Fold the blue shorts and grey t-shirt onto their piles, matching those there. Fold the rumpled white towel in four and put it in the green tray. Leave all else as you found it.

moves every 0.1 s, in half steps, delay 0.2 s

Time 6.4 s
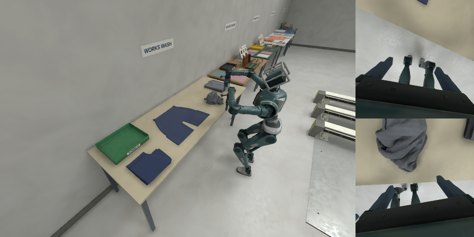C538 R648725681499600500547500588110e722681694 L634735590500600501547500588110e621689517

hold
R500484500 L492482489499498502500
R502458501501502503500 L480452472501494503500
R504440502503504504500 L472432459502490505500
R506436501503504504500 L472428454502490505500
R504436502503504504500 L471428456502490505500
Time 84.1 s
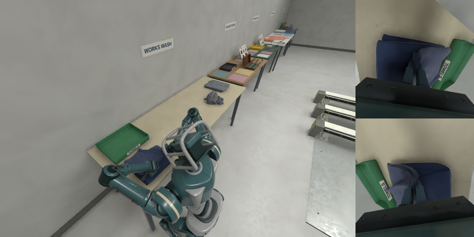C538 R466759449456583534565556448008e527679485 L434759408456583535435444552009e411671351

R519508485e487504495 L519510485
hold
hold
L500498500
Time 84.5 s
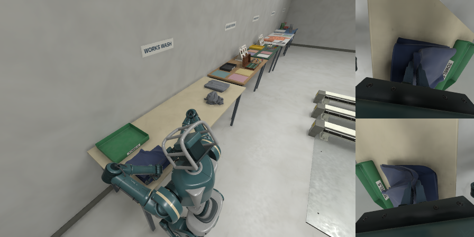C538 R471762446455582535564557449008e525680485 L439762405455582536436443551009e412673354

hold
R501500498 L501500498
R506506496498500499500 L506504496499498497500
R510510494497500496512 L513508493496498494511
R509508496497500496500 L512506495
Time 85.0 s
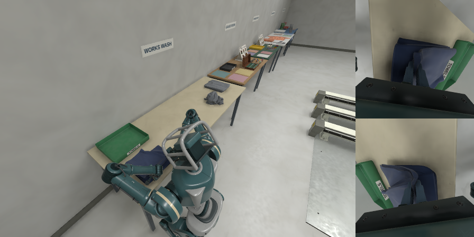C538 R471762445455582535565557449008e525680485 L439762404456582535435443551009e411673354

R504502497499500497500
hold
R500498500500500500520 L500500500500500500520
R501494498497500496500 L501496498497500496500
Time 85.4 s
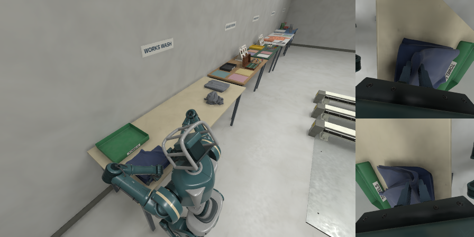C538 R472764445457584534566555448020e525681485 L440763404457584534434445552020e411673355

R504490497496500496500 L503492499496500494500
L502492501
hold
hold
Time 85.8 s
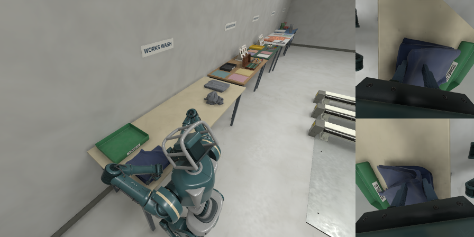C538 R473762444459585532567552447040e526679485 L441762403460585533433448553040e411672353

hold
hold
R508492493494500490503 L509492491493500492503
R519482485488500483504 L518482482487500487504
R522470484487500482500 L521474481486500484500
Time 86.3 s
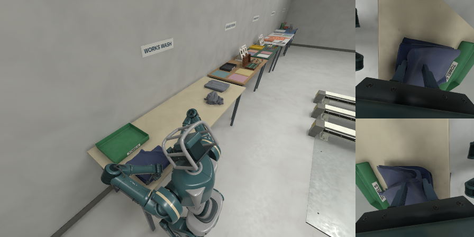C538 R474762444461587531568550446043e527679485 L441761403461587531432450554043e411672352

R521468486486500484500 L516470486486500484500
R513464488486500484500 L511464492486500484500e502472470
R507460495488500485500 L507460495488500485500e503472468
R502452496488500485500 L506452496488500485500
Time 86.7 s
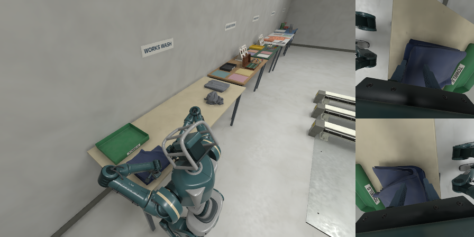C538 R477756441471593523573537442044e531674484 L445756400470593523427463558044e411668348

R501446498489500486500e524470492 L503446499489500486500
R500444500491500487500e521470490 L500444500491500487500
R499446502492500489500 L499446502492500489500
R496448504493500492500 L496446504493500492500
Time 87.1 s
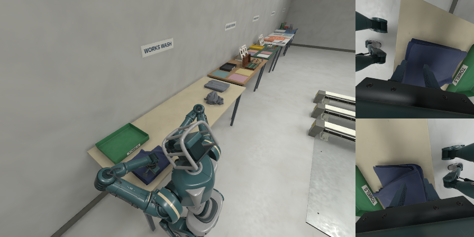C538 R478744440482597515577523440044e538667483 L446744399482597514424477561044e411662339

R490448506496500496500 L492448507494500495500
R487450509497500496500 L488450510496500496500
R485452512498502495500 L485452512497500496500
R481452515496502494500 L481452515497498496500
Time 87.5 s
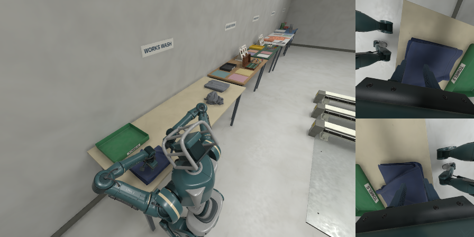C538 R477734441486598511577518439044e541665482 L444734400486598510423483561044e411660335

R478452518496500496500 L478452518497498496500
R474454520497500496500e496486491 L474454520497500496500e505490498
R470454523497500496500e489484490 L471454521496500496500e505490503
R468456524497500496500e485488490 L470456523496500496500e505494507
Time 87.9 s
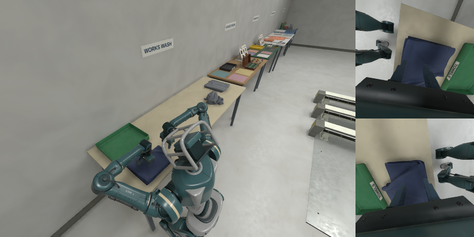C538 R472723445490599508578513438044e541662480 L440723404489599508422486561044e412658334

R470460523497500496500 L469460525497500496500e504496509
R481476515 L480476517
R493490505 L493490505
L500498500500500500500
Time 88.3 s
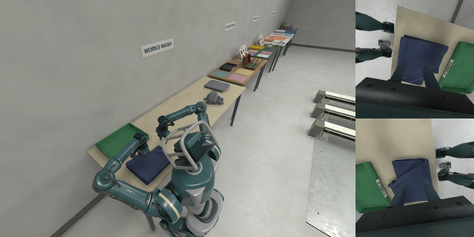C538 R466715449492600506578510438044e538660479 L434715409492599506422490562044e413657335

R500500500 L500500500
R499500502500498500503 L498500499500502500503
R496498503500486500500 L493498496498514499500
R494496504499472497500 L488496494498528499503
